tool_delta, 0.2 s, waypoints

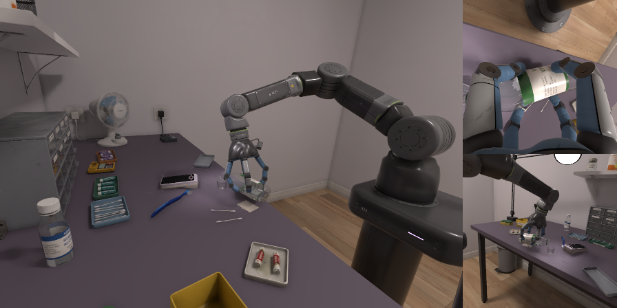R 72 319 661, 24 94 -23, 0 -23 -97, 65, tips 0 -42 146, 40 -5 146, -4 39 146, -39 5 146. Camera 375, 2 31 95, 100 -5 0

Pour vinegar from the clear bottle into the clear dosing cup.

R501501496497503500486t500513497i482505495m504482495r519494495
